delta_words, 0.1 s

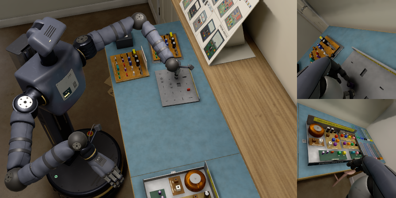R -232 1262 653, 0 100 0, 87 0 -50, 96, tips 15 -12 123, 21 106 124, 4 106 125, -13 107 122, -28 104 102. L 89 1453 1383, 0 100 2, -18 2 -98, 12, tips 14 -28 125, 15 -66 125, 7 -44 74, -10 -40 66, -21 -39 60. Base. Camera 1486, -4 77 64, 100 6 0

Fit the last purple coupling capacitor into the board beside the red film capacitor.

R right 0 L right 0 close 4t500495500i500503500m500500500r500500500l500500500 B500500500
